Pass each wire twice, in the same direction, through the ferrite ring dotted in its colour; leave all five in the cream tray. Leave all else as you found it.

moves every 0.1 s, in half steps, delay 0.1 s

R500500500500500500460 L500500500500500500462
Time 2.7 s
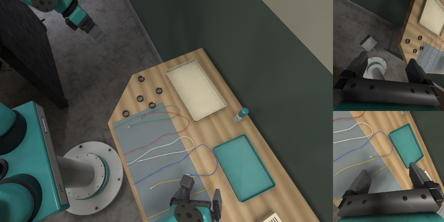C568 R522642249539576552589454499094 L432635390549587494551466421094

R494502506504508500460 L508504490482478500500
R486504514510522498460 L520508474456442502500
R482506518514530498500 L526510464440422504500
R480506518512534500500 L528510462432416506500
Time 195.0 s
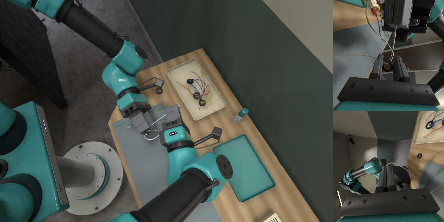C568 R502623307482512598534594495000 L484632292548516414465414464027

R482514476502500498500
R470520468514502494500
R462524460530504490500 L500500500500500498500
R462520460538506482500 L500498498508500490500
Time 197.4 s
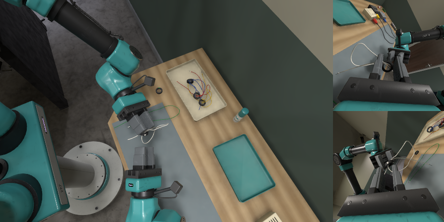C568 R480636280498488599559580511021 L484631292554519418441438447027

R486510496
hold
hold
hold
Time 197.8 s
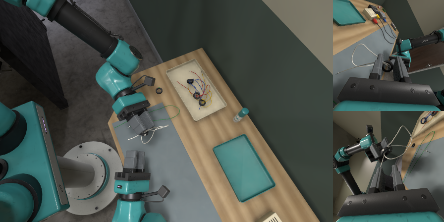C568 R474640279503492600555583505021 L484631292554519418441438447027

R494496508494502512497
R486490514488506524500
R482486514486506528500
R484488514486506528500
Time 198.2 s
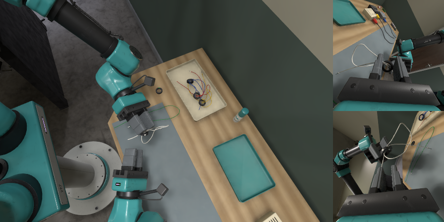C568 R473639280505497600547588500018 L484631292554519418441438447027

R484488516486506526500
R484488516486506526500
R488488516486506526500
R494490520488504524500
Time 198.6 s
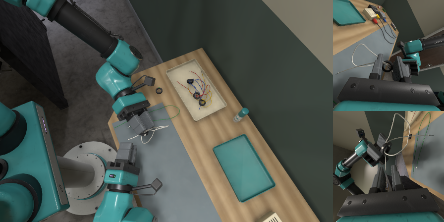C568 R469636284509509599528595489018 L484631292554519418441438447027

R506494522492502514500
R516498520
hold
R504500502
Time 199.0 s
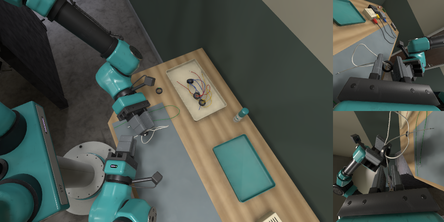C568 R470635288510516598517597482018 L484631292554519418441438447027

hold
R502500500500500500482
R500500500
hold
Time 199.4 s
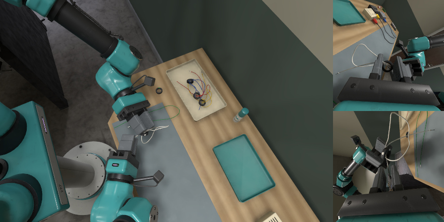C568 R471635288510516598517597482012 L484631292554519418441438447027

hold
hold
hold
R494502494500498496500 L500500498498500502500
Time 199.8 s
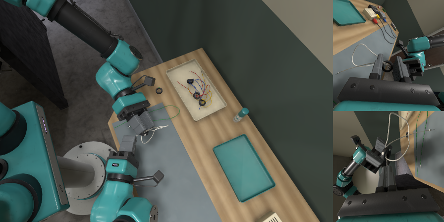C568 R471635288510516598517597482000 L484631292554519418441438447027

R488504486500496492500 L502500498496500506500
R480508478500492486500 L504500496494500508500
R474514472500490482500 L506502496492500510500
R472520468502488480500 L506502494492500512500
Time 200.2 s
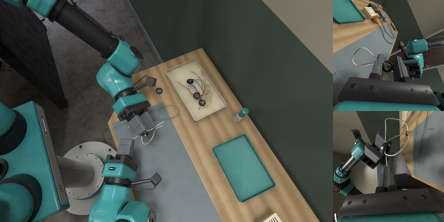C568 R468636286507516598523596483000 L484631291553519417444435449027

R472524466502488480500 L506500494490500514500
R472530464500488478500 L506500494490500514500
R472536462500486476500 L506502494490500514500
R476540464500486476500 L508502492490500514500
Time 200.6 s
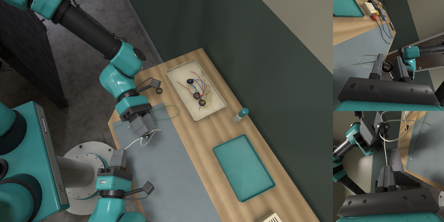C568 R462641278501514599540591486000 L485632290551518416451426454027

R480544466500486476500 L508502492490500514500
R482544468500488478500 L506502494490500514500
R488540472500490482514 L504502496490500512500
R494524484500494490500 L504500498494500508500
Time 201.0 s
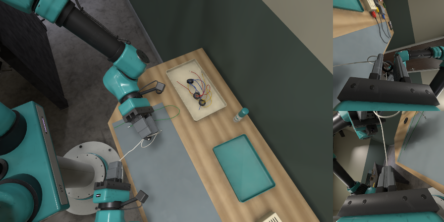C568 R457650270494514599556582491000 L487632288549517415460418460027

R498508496
hold
hold
hold
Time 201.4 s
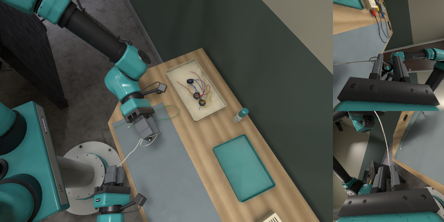C568 R456653268492514599560579493014 L487632288549517414463415462027

hold
hold
hold
R524502484492504496516 L514472532506500498500
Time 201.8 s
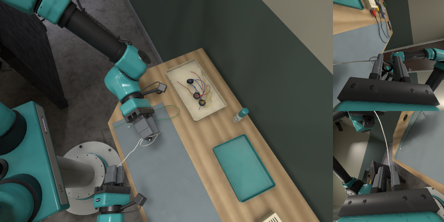C568 R456653268492515599560580493014 L487632288549517414462415462027

R544502470484510494500 L528446564512500496500
R530500476 L532442578516498496500
R510500492496502498500 L536452582518498496500
L540464590518498494500
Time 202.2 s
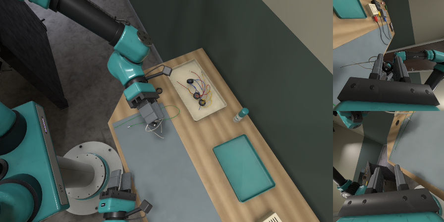C568 R462654264497522598562577485030 L492623299549522416461419456027

L542474592518498494500
L542482594520498494500
L542490594520496494500
L542494596520496494500
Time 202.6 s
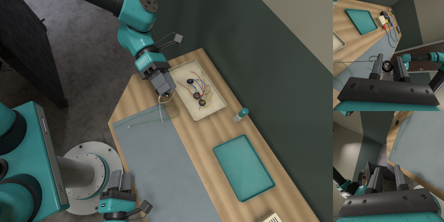C568 R462653264497522597562577485030 L501617320551531420458428445027

L542494596522498494500
L544494596522498494500
L544496594520496494500
L544506594522496492500
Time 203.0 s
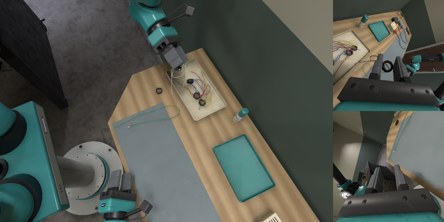C568 R462653264497522597562577485030 L511615341554541427456440434027

L540520582524498492500
L526546546522498494500
L512566512520496494500
L506576494518498494500
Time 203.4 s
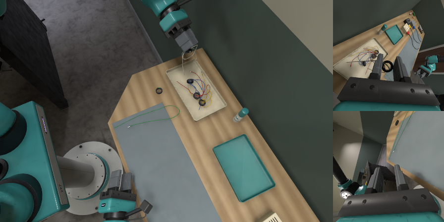C568 R462653264497522597562577484030 L519619358558550435454454424027

L504578488518498496500
L506576482518498496500
L508568476518498496500
L514568460522498494500
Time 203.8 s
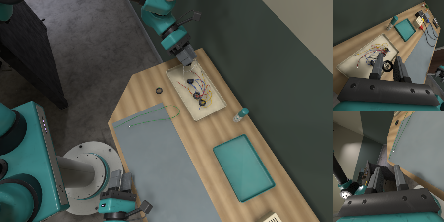C568 R462653264497522597562577485030 L520636355561555443454467418027

R502500502498502500520 L518562444524498494500
R508502516486508496500 L522560430526498494500
R512502532474514490500 L526556420526496492500
R512502542470516488500 L526554420524496492500
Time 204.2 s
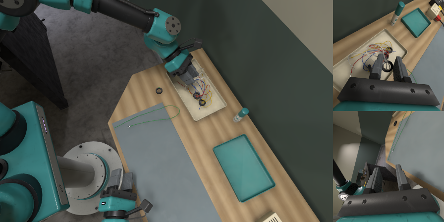C568 R463654265500527596563575479040 L524650344564561454453484413027

R510502544468514490500 L524552428522498494500
R510504546466514490500 L518546448514498496500
R510502548466512490500 L512536472
R510502548466510490500 L506524492
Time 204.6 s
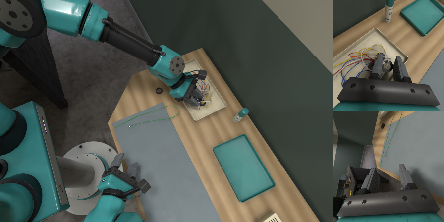C568 R466654275513549586565562455050 L529662328568564465455500411027

R510500546466510492500 L500514498500500500513
R506500528478506496500
L500502500
R500500500
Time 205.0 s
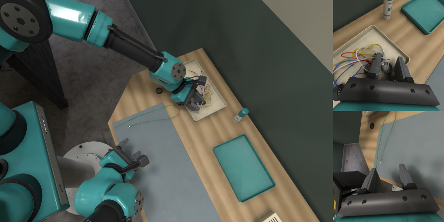C568 R467655284521566572565546439050 L529665327569564466455500411039

hold
hold
hold
R506500522486504498500 L480480510
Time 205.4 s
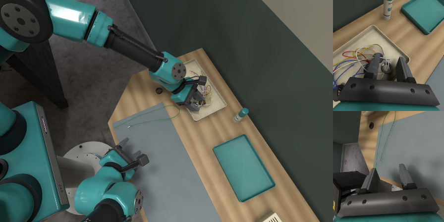C568 R467655284521566572565546439050 L529665327568564466455500411040

R508502542472508498500 L462460518
R504500538474506498500 L464462518
R504500522482504500500 L478482508498500500500
R504500518486504502500 L482486508
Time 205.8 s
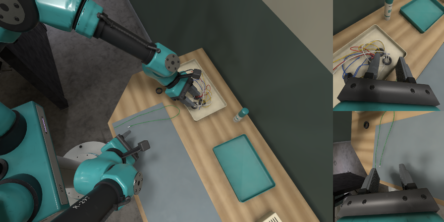C568 R469655291525575561563536431050 L524659330569564466455500411040

R504500518486506502500 L482486510498500498500
R502500518488506500500 L482488510
R504500520486504502500 L478488512498500498515
R504500526482504504500 L462488518496496496500
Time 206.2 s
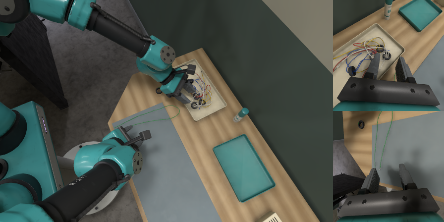C568 R469655295526581552560529425050 L520656332569563465455500410040

R506498534476504504500 L446492528494492492500
R506498540476504504500 L438492532494488490500
R504500540476506506500 L438492534494486492500
R506500536476508510500 L440494530496486496500
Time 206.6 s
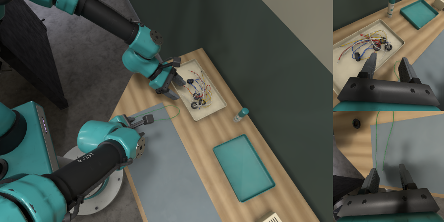C568 R470655302525589537557517419050 L509654338575558468461499408055

R504500538476508512500 L440496532500484498500
R504500542476510516500 L442498532502482500500
R504498542476510518500 L450498528502484502500
R504498540478510518500 L462500520502490502500
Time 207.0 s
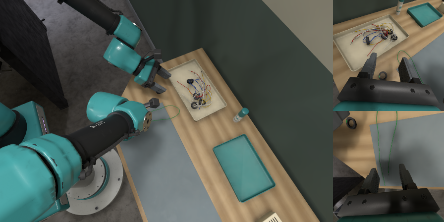C568 R472655310518597518550507414050 L496653345579556477473499404055

R502498532484508516500 L478500510502494500500
R500500522490506512500
R500500512494502506500 L498498500500500500500
hold
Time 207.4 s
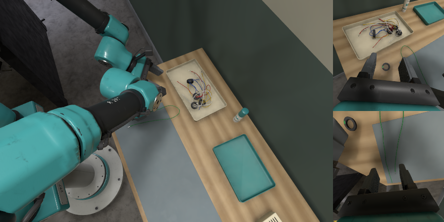C568 R472655317507600504544501410050 L491653347580557483479500402055

L500500500
hold
hold
R502524504498504502469 L504522498500500500485
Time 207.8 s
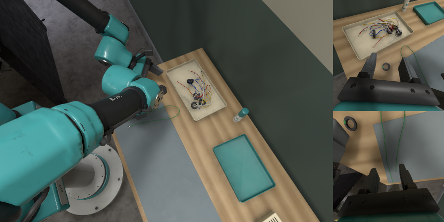C568 R472655318506600503544500410050 L491653348580557483479500402055

R502548508498508504466 L508542496
R502560510498508506500 L508552496
R502554508498506506500 L506546496
R502546506498504504500 L504542498
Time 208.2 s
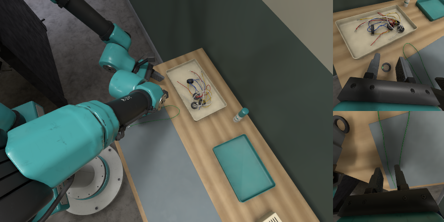C568 R472665320503600501540500408026 L492661347580558483479500402040

R502536502 L502532498
R500524502500502500500 L500522500
R500514500 L500512500
R500510500 L500510500
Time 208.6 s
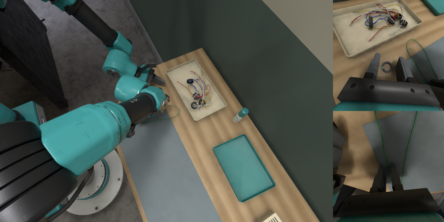C568 R473671320502600501538500407016 L492667346580557483479500402040

R500508500 L500510500
hold
hold
R500506500500500500484 L500500500500500500460
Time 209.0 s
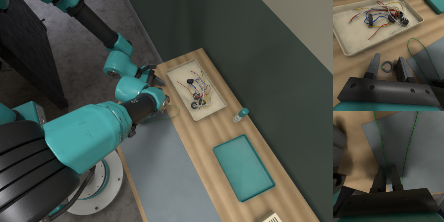C568 R473672320502600500538500407016 L492669346580557483479500402040

hold
hold
hold
hold
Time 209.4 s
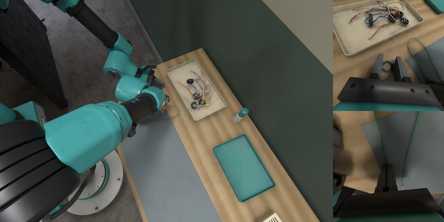C568 R473672320501600500538500407001 L492669347580557483479500402027

R500506500 L500500500
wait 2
R506488500514502484500 L498472492494500500500
R514470502530504470500 L496450486490500498500
R518466504540506470500 L496464490
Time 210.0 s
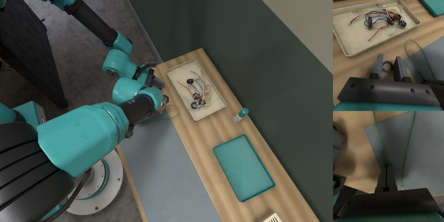C568 R474670320509599507537504407001 L492665345580556481479497402027

R518474506544506474500 L498488496496500500500
R514480504538502484500 L498494490492500498500
R510482502530500492500 L494490482488500498500
R510488500526500494500 L492488478484500498500
